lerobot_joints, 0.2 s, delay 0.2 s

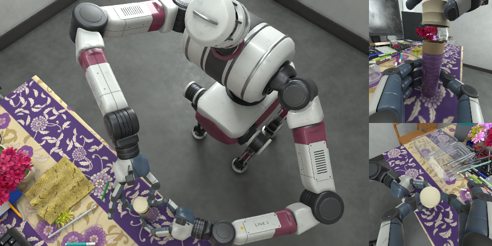R joints 153 17 73 91 -84 -37 110, 752 110 911, 41 59 -70, 85 -53 5, 35, tips 0 -28 144, 23 81 144, 0 25 146, -23 81 144. L joints 80 52 130 98 139 29 -167, 751 124 803, 44 -90 -7, -90 -44 0, 30, tips 0 25 144, 23 -23 146, 0 -23 146, -23 -23 146. Torso joints 7. Camera 790 326 1757, -32 -31 -90, -68 73 -1
{"right_j1.pos": 153.1, "right_j2.pos": 16.6, "right_j3.pos": 73.5, "right_j4.pos": 91.3, "right_j5.pos": -83.8, "right_j6.pos": -37.4, "right_j7.pos": 109.8, "right_grip.pos": 28, "right_thumb_x.pos": 0.0, "right_thumb_y.pos": -27.8, "right_thumb_z.pos": 144.5, "right_index_x.pos": 23.0, "right_index_y.pos": 80.5, "right_index_z.pos": 143.7, "right_middle_x.pos": 0.0, "right_middle_y.pos": 25.0, "right_middle_z.pos": 146.2, "right_ring_x.pos": -23.0, "right_ring_y.pos": 80.5, "right_ring_z.pos": 143.7, "left_j1.pos": 80.3, "left_j2.pos": 51.7, "left_j3.pos": 130.1, "left_j4.pos": 98.2, "left_j5.pos": 139.5, "left_j6.pos": 29.3, "left_j7.pos": -167.4, "left_grip.pos": 24, "left_thumb_x.pos": 0.0, "left_thumb_y.pos": 24.7, "left_thumb_z.pos": 144.3, "left_index_x.pos": 23.0, "left_index_y.pos": -22.9, "left_index_z.pos": 146.2, "left_middle_x.pos": 0.0, "left_middle_y.pos": -22.9, "left_middle_z.pos": 146.1, "left_ring_x.pos": -23.0, "left_ring_y.pos": -22.9, "left_ring_z.pos": 146.1, "t1.pos": 7.1}

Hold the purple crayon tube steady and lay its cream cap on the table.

{"right_j1.pos": 154.7, "right_j2.pos": 22.0, "right_j3.pos": 71.6, "right_j4.pos": 97.8, "right_j5.pos": -87.7, "right_j6.pos": -36.7, "right_j7.pos": 113.7, "right_grip.pos": 16, "right_thumb_x.pos": 0.0, "right_thumb_y.pos": -7.8, "right_thumb_z.pos": 138.5, "right_index_x.pos": 23.0, "right_index_y.pos": 77.5, "right_index_z.pos": 145.6, "right_middle_x.pos": 0.0, "right_middle_y.pos": -5.9, "right_middle_z.pos": 134.3, "right_ring_x.pos": -23.0, "right_ring_y.pos": 77.5, "right_ring_z.pos": 145.7, "left_j1.pos": 80.7, "left_j2.pos": 52.0, "left_j3.pos": 130.1, "left_j4.pos": 98.6, "left_j5.pos": 139.4, "left_j6.pos": 29.1, "left_j7.pos": -167.1, "left_grip.pos": 12, "left_thumb_x.pos": 0.0, "left_thumb_y.pos": 5.7, "left_thumb_z.pos": 138.2, "left_index_x.pos": 23.0, "left_index_y.pos": -11.0, "left_index_z.pos": 143.3, "left_middle_x.pos": 0.0, "left_middle_y.pos": -11.0, "left_middle_z.pos": 143.2, "left_ring_x.pos": -23.0, "left_ring_y.pos": -11.0, "left_ring_z.pos": 143.2, "t1.pos": 5.2}
